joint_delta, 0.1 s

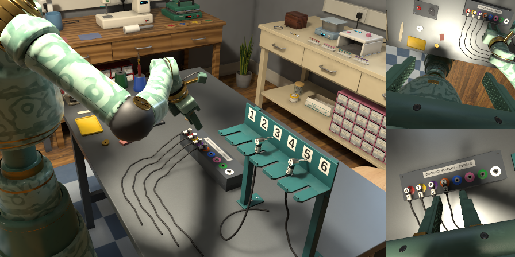R joints 47 49 -66 111 59 -88 -94, 495 -257 174, 48 0 -88, -1 -100 0, 28. L joints 134 4 -99 76 -88 115 -147, 408 -57 574, 1 0 -100, 0 -100 0, 110. Torso joints 455. Camera -13 -1125 760, 43 74 -52, 87 -49 2

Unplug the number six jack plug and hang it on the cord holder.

R559388482344599458457500
